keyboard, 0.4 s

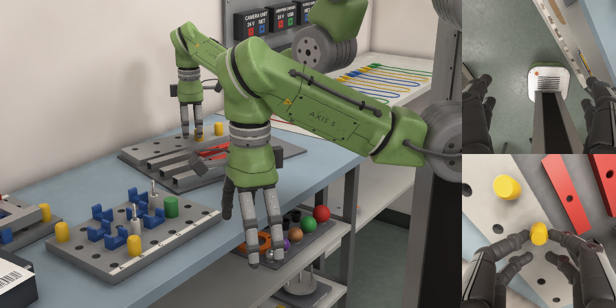R -117 553 1531, 0 100 0, 13 0 -99, 22, tips 18 -19 147, 18 19 147, -18 16 146, -18 -17 146. L 22 452 794, 0 100 0, -26 0 96, 126, tips 18 74 147, 18 -74 147, -18 -74 147, -18 74 147. Base. Camera 606, -1 38 93, 100 2 0

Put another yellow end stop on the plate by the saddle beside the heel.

R> r12 s1 x18 thumb 0 17 -9 index 0 -24 -14 middle 0 -22 -12 ring 0 22 -12
